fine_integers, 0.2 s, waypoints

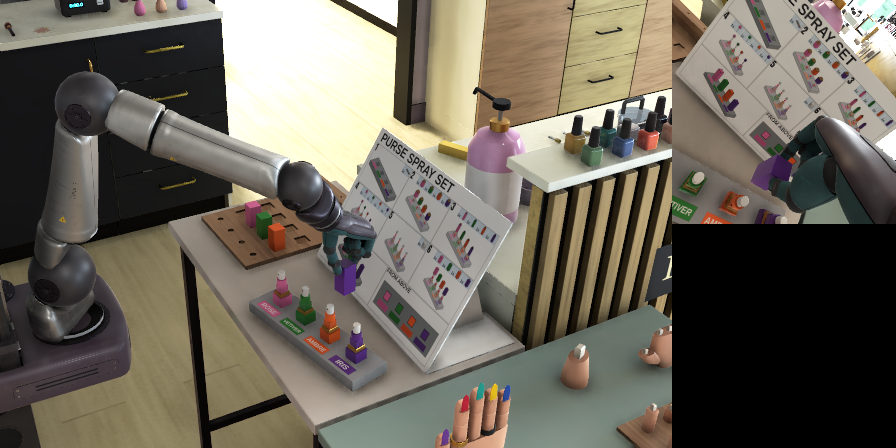R 521 -204 177, 0 0 -100, 98 22 0, 10, tips 15 30 124, 15 65 125, 7 45 62, -10 42 56, -22 42 51. Base. Camera -84 -1344 1033, 39 76 -51, 89 -45 1
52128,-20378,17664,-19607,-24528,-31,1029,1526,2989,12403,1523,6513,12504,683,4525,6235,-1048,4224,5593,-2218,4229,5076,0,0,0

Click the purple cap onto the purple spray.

50949,-26508,17645,-19386,-24714,-4,0,2015,6850,10473,2264,2733,10523,685,4445,6289,-1069,4246,5580,-2165,4186,5101,-7,4,-1
